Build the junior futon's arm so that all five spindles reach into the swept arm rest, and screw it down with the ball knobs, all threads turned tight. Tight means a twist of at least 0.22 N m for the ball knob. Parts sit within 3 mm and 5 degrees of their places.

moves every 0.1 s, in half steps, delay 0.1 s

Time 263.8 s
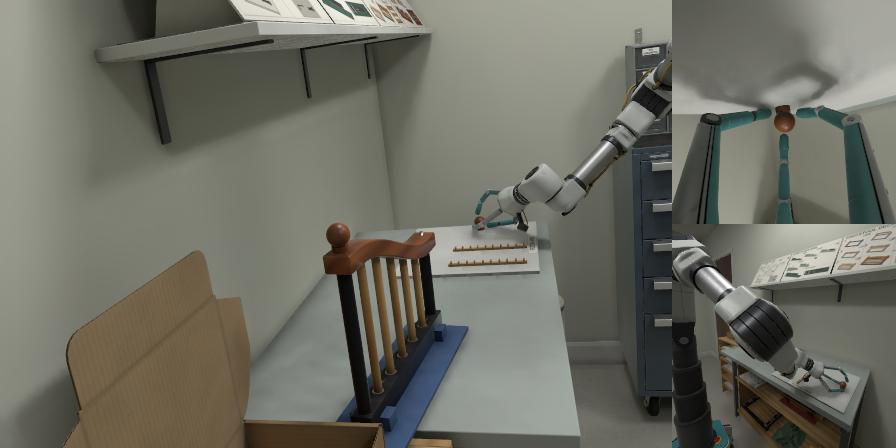C515 R591633701459550577417444492044t500472699i524514699m476514699e699552652

hold
hold
R500494498498500498500
R500494498491500495500
R498490502478500489500
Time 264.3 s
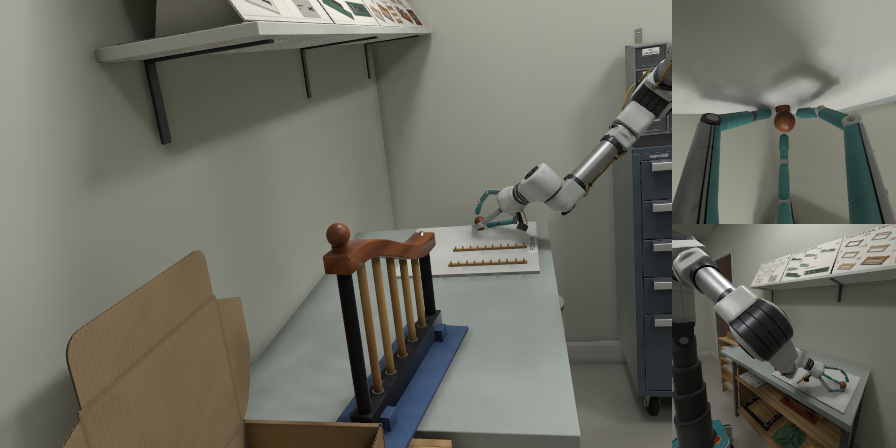C515 R591633701460550576417445492044t500472699i524514699m476514699e698552652

R497486504465500480500
R495484507455500476500
R495484507448500472500
R495484507446500473500
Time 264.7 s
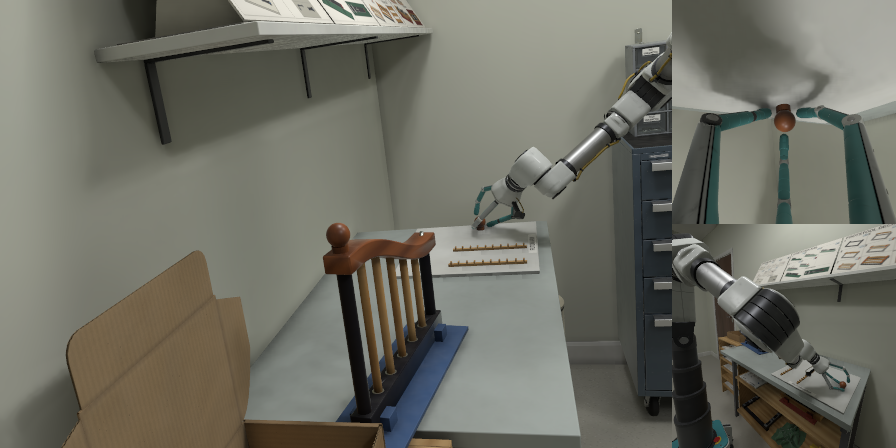C515 R591633702466567566412453502044t500472699i524514699m476514699e698547655

R493484507444500473500
R493486509442500471500
R491488511442500469500
R491488509440500469500
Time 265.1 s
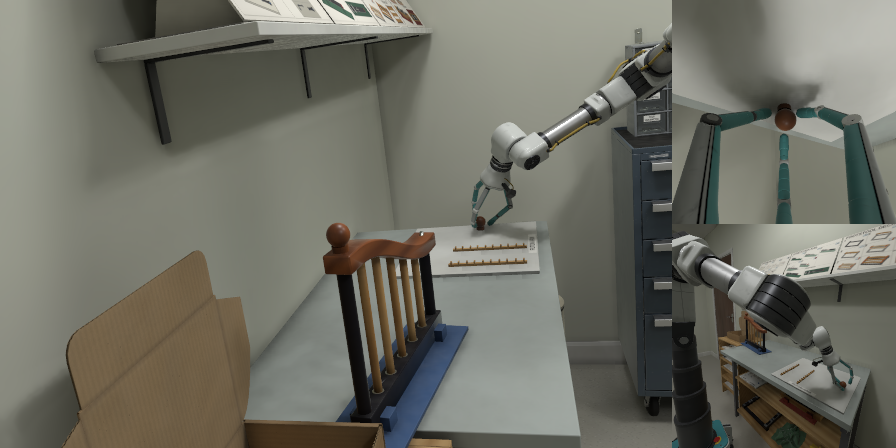C515 R591633703478588543406469514044t500472699i524514699m476514699e694540658

R489490509440500469500
R491490505444500473500
R492492503453500476500
R494492499465500482500
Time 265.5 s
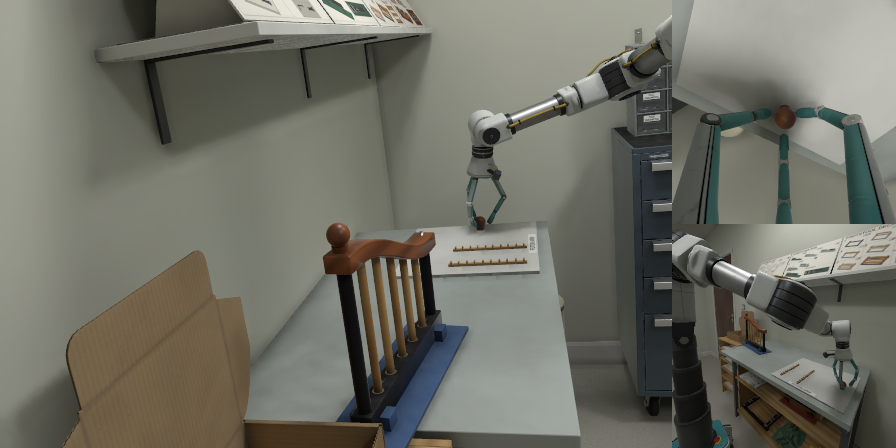C515 R590633703493599514403490520044t500472699i524514699m476514699e680539659

R498494498478500489500
R499496496
R501496496496500497500
hold
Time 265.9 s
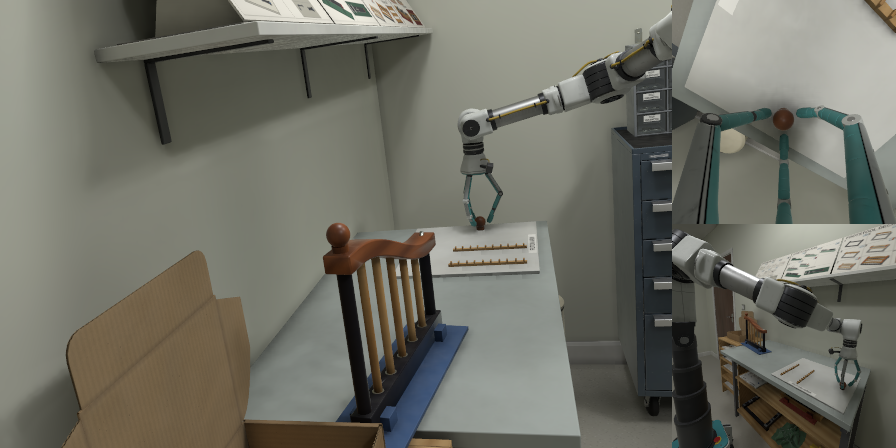C515 R590632702499600501402499521044t500472699i524514699m476514699e670539657

hold
R502496498500500500500
hold
R502496498
R503500496
R505508493
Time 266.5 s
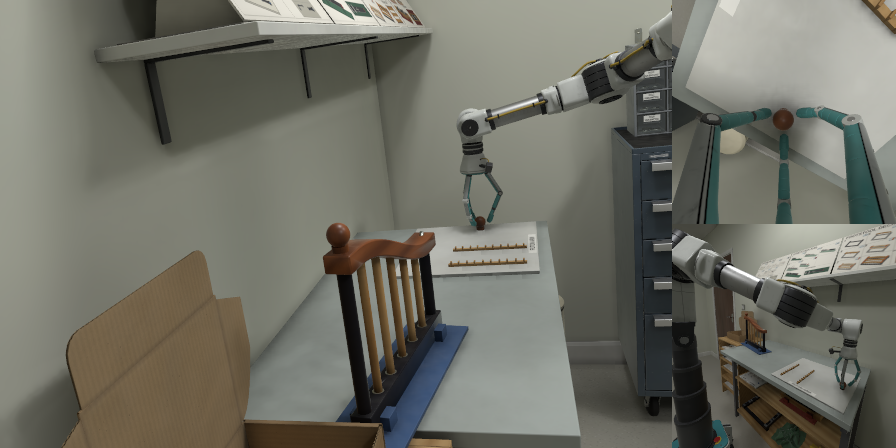C515 R590632702500600500402500521044t500472699i524514699m476514699e669539657

R507514493t500504500i496498500m504497500
R507518493
R505514495t500504500i497498500m504497500
R503508496t500504500i497498500m504498500
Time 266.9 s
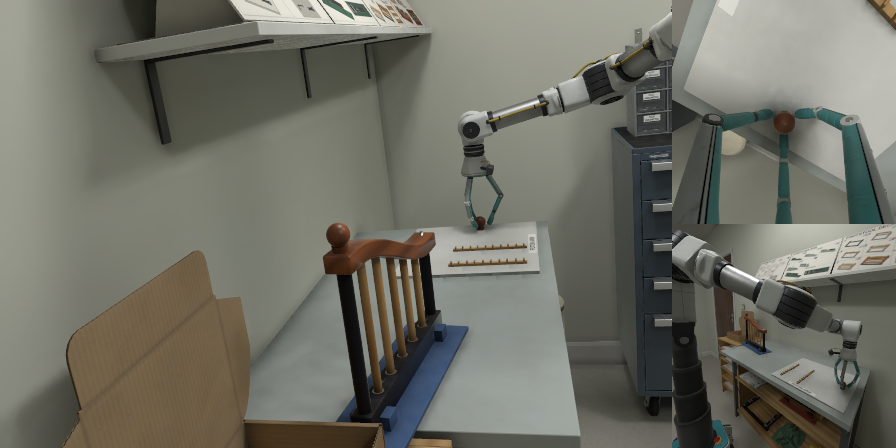C515 R590634702500600500402500521037t500475699i521513699m479512699e669540657

Rt500504500i497498500m504498500
Rt500504500i497498500m504498500
Rt500504500i497498500m504498500
Rt500504500i497498500m504498500
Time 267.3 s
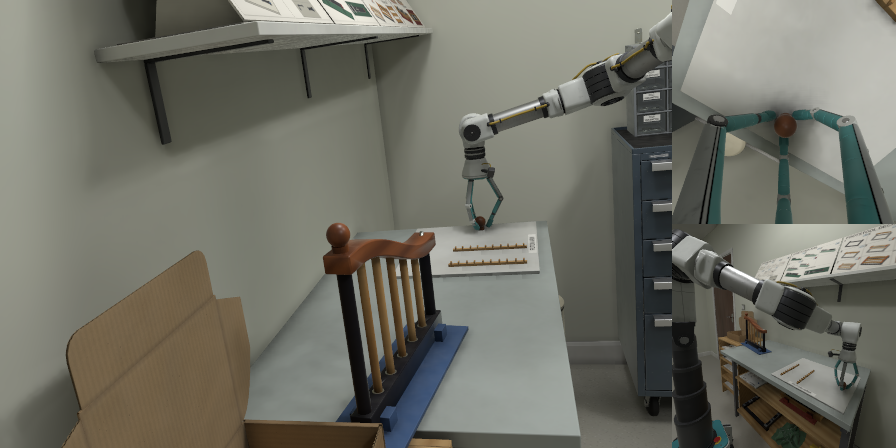C515 R591636702500600500402500521027t500480699i518510699m484509699e669541656

Rt500504500i497498500m504498500
Rt500504500i496498500m505498500
Rt500501500i499500500m502499499
Rt500504499i494497498m507496498
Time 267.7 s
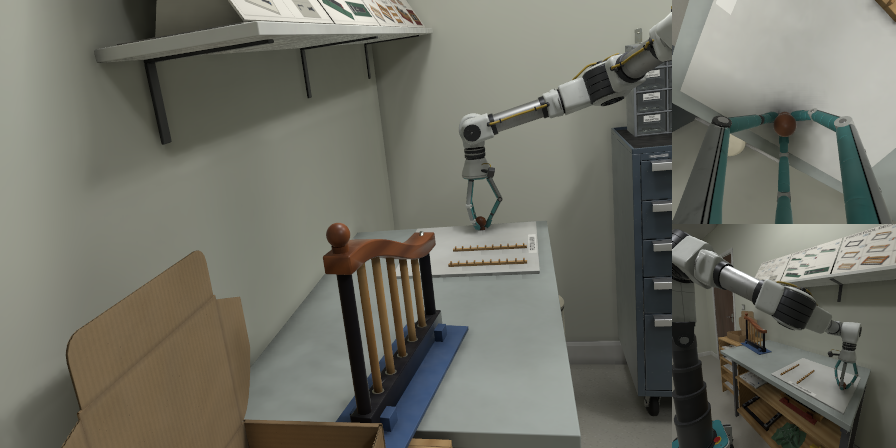C515 R591636702500600500402500521020t500484699i516509700m487508700e669541656

Rt500508497i489493496m512493495
R502492498t500510496i486492494m514492494
R502486498
R502470498500496500500i486493495e503484506
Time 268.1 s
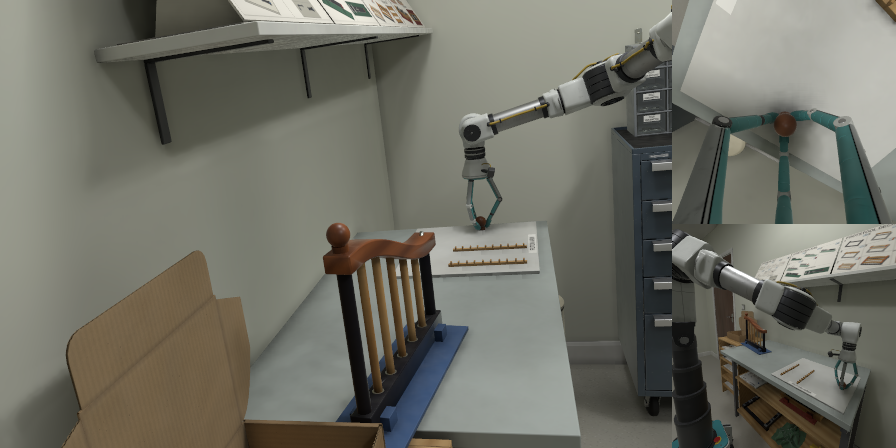C515 R591636702500600500402500521017t500486699i515508699m488507699e669541656

R505452495500490500500
R515420494500474500500
R527394492500458502500
R541374491500442502500
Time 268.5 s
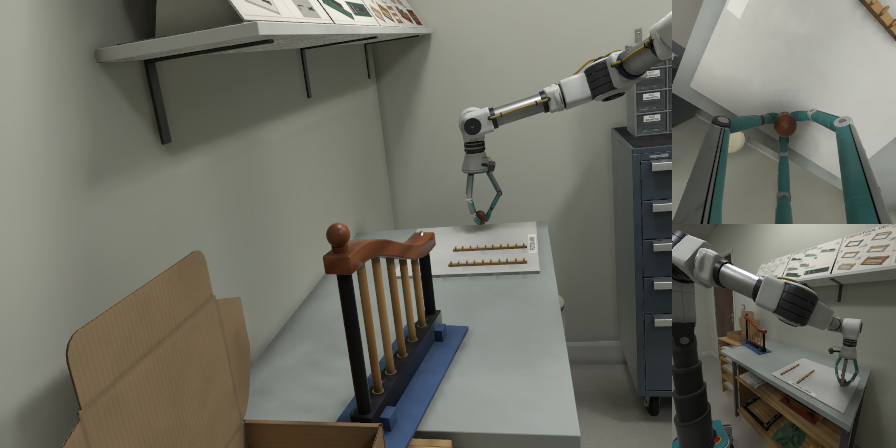C515 R591630702500600501401500516017t500486698i515508699m488507699e672537658

R551370487498432502500
R554378483498424500500
R554390481498420500500
R548402480500416500500
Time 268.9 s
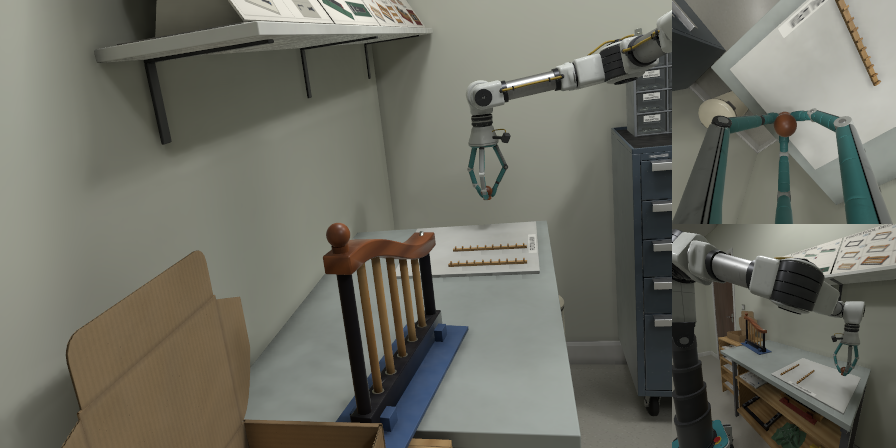C515 R598611700498600500402499482017t500486698i515508699m488507699e683528662

R546410480500416500500
R542418479500416500500
R537422477498416500500
R533426476498416502500
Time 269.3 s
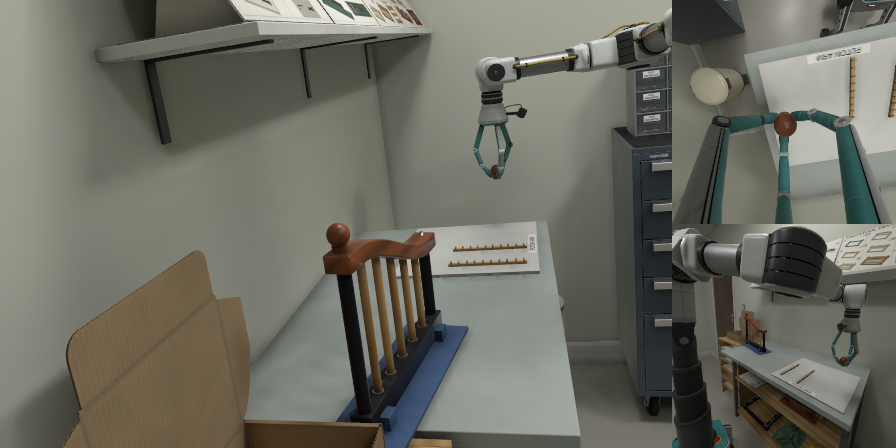C515 R605597698498600500420498441017t500486698i515508699m488507699e693521664

R531432474500416502500
R529436472500416502500
R526440470502416500500
R524444469502416500500
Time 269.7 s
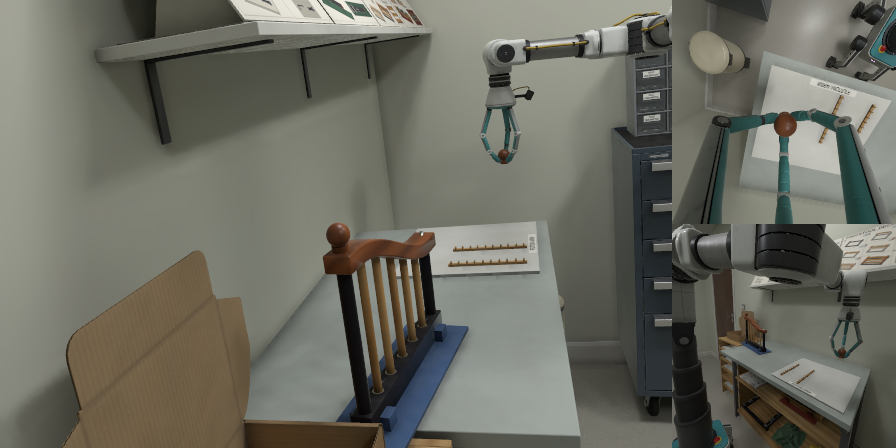C515 R610586694497600499454498411017t500486698i515508699m488507699e699516664

R522448467502416500500
R519450463500416500500e524478497
R517454462500416500500e522480497
R513460460500422500500e520482497
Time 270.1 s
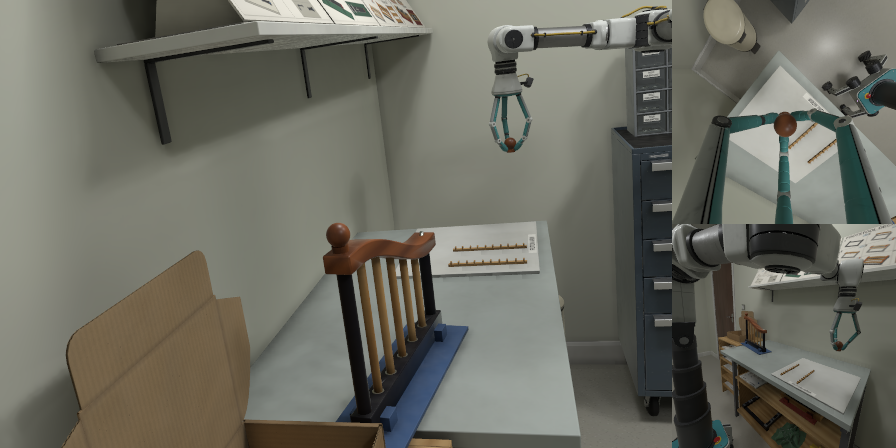C515 R614578690498600499498499400017t500486698i515508699m488507699e703512664

R511470462502432500500
R506478467500448500500
R505484475500464500500
R502490486500480500500
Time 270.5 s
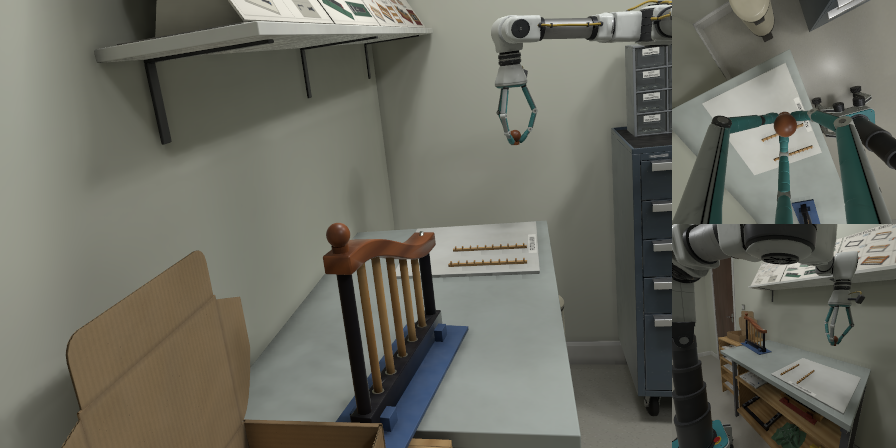C515 R615573684498600499537499407017t500486698i515508699m488507699e706510663

hold
hold
hold
hold
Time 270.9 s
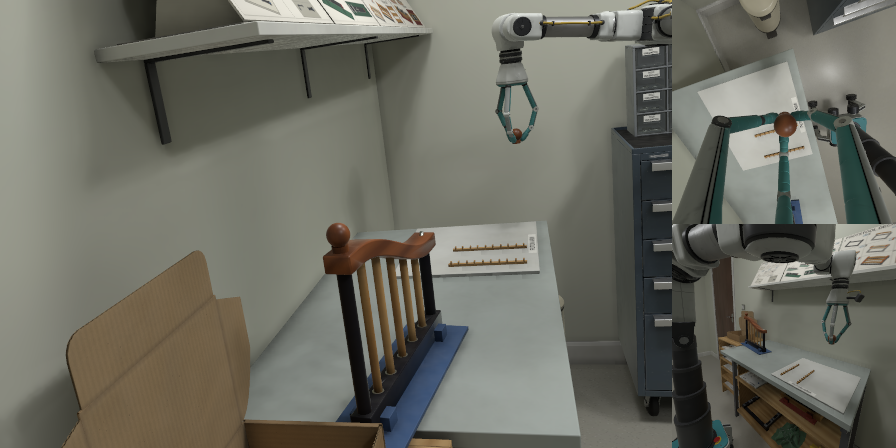C515 R616572683498600498545499411017t500486698i515508699m488507699e706510663

B500502503
B500510512
B499521525
B498534539
B497544552
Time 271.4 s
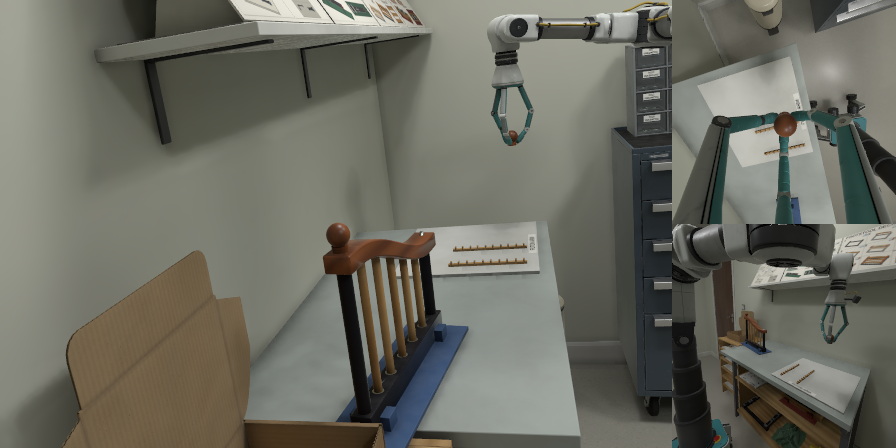C515 R610573679498600497548499412017t500486698i515508699m488507699e700510661

Rt500508498m514494495 B497553563
B496559571
B495563576
B494565579
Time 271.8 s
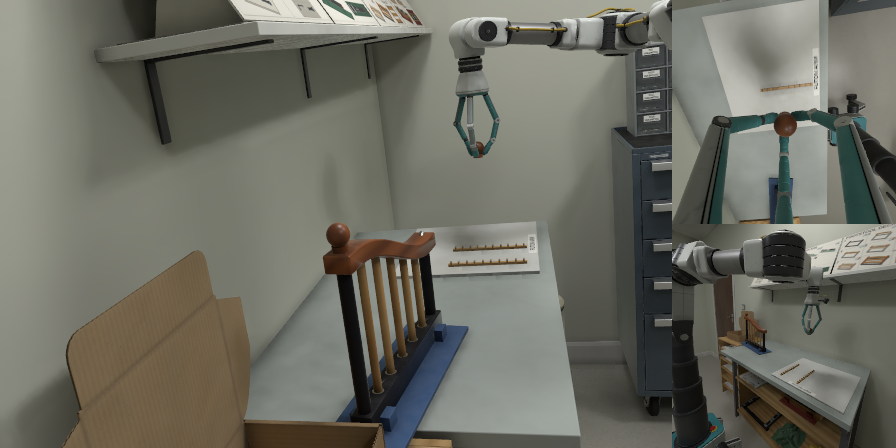C515 R577572645499600498562499421017t500486699i515508699m488507699e669510644

B494565580
B494563578
B495558572
B496552564
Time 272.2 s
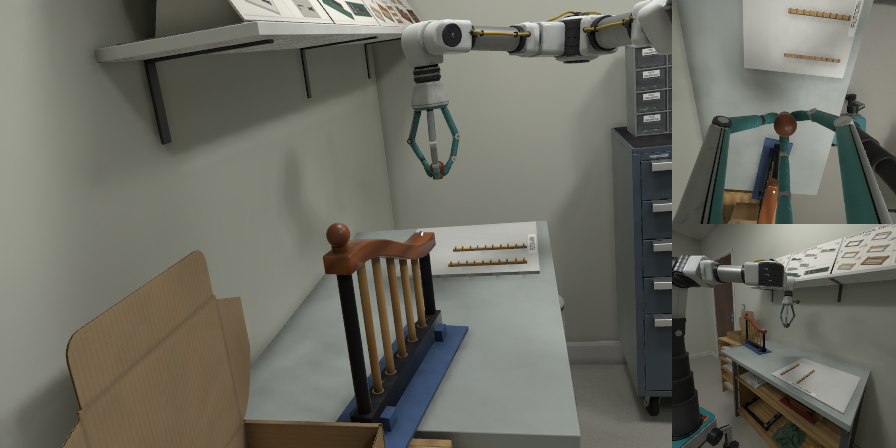C515 R545572594499600498578499437017t500486699i515508699m489507699e635510614

R505500505500500502500 B497545554
B497535543
B498524529
B500512515
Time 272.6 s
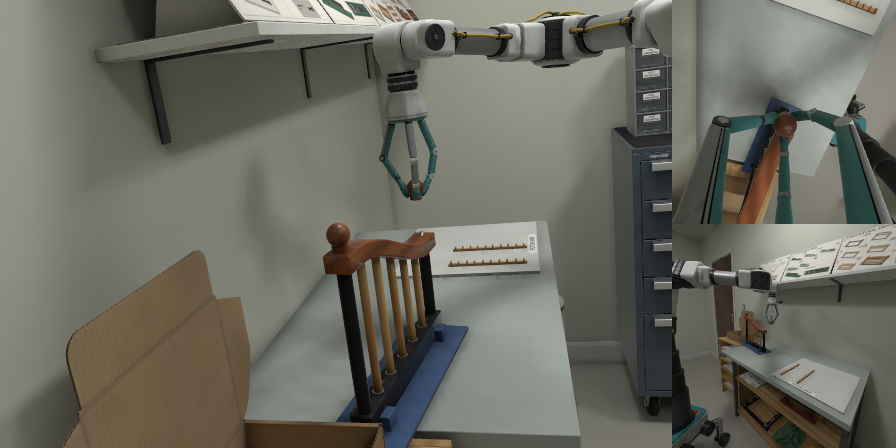C515 R529572554500600498587500450017t500486699i515508699m489507699e616509589

hold
hold
hold
hold
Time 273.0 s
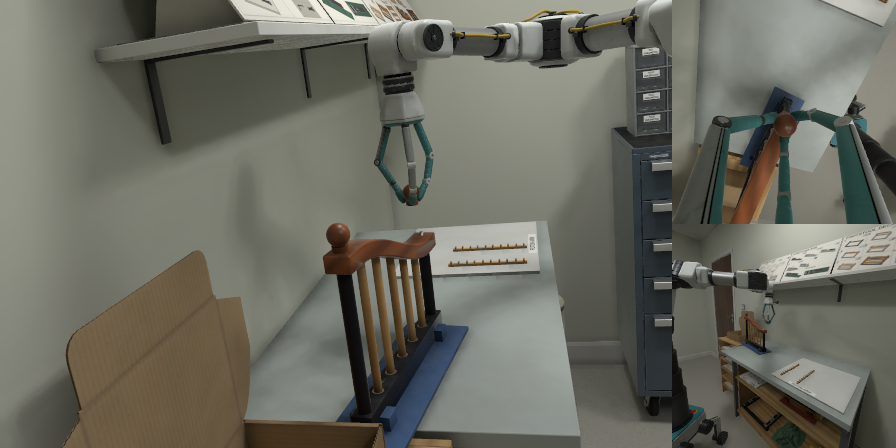C515 R527572549499600498588500453017t500486699i515508699m489507699e613509585

hold
hold
hold
hold
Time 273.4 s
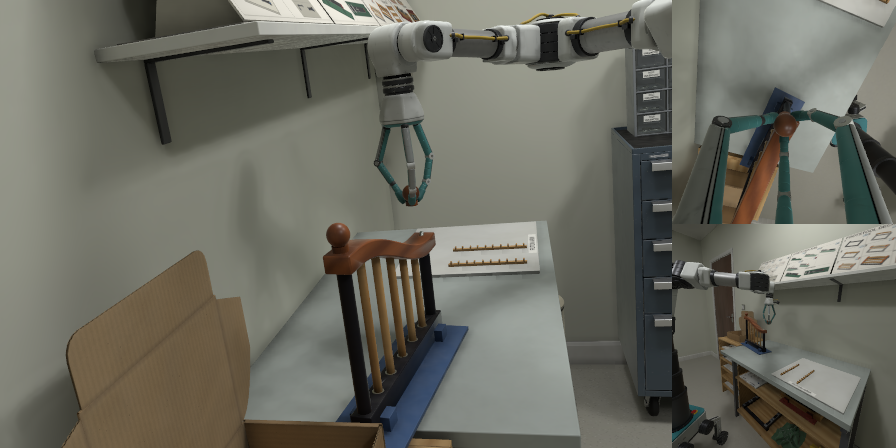C515 R527572549499600498588500453017t500486699i515508699m489507699e613510585

Rt501508498i485493495m513493495
hold
hold
hold
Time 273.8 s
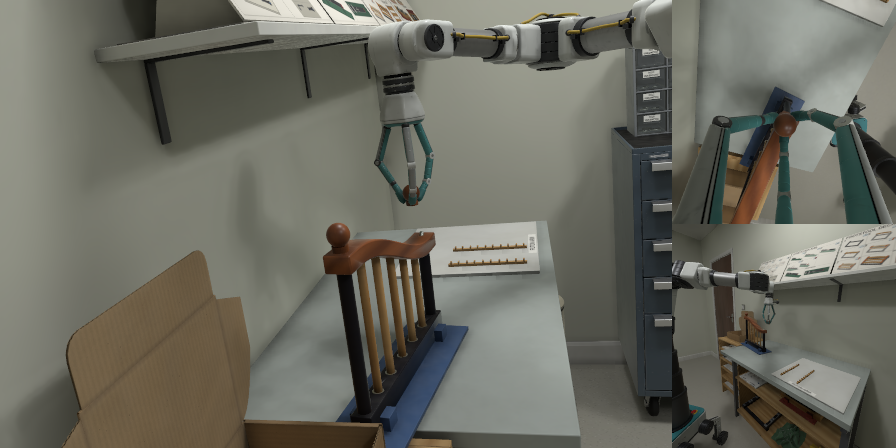C515 R527572549499600498588500453017t500485699i515508699m488507699e613510585

R505496493500492500500
R510494487500484500500
R517494472502466500500
R523500457502450500500
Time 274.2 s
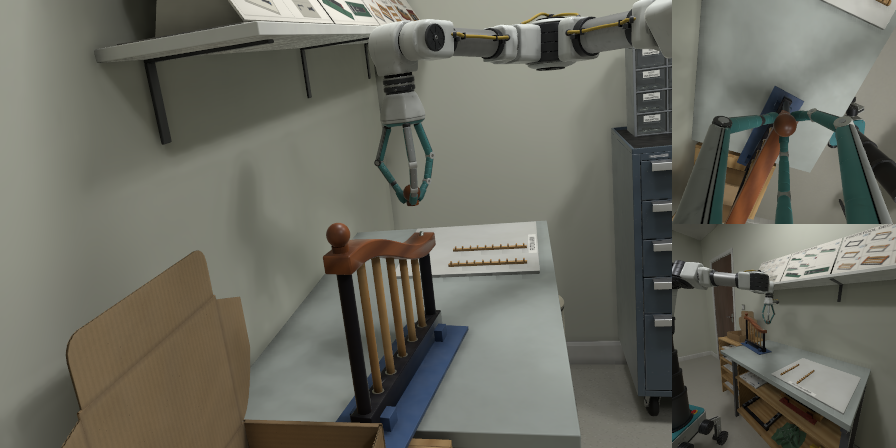C515 R528572548499600498590500457017t500485699i515508699m488507699e613510585

R523518445502440500500
R518536439502440500500
R510544450502454500500
R502542467502468500500
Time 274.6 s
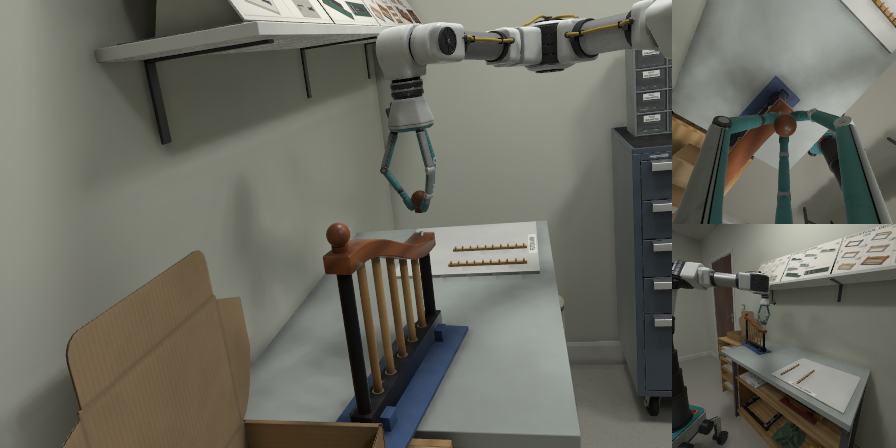C515 R531575540500600499599500486017t500485699i515508699m488507699e612511585

R498528484500482500500
hold
hold
R504498498
